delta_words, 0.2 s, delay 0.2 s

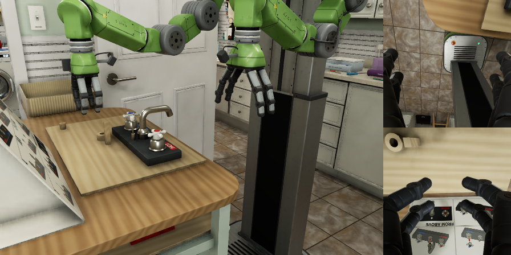R -289 242 844, 0 100 0, 53 0 -85, 40, tips 19 -28 146, 18 28 146, -18 28 147, -18 -28 146. L 132 208 764, 0 100 0, -61 0 79, 126, tips 18 74 147, 18 -74 147, -18 -74 147, -18 74 147. Base. Camera 406, 0 34 94, 100 -1 0

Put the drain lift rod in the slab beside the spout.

done
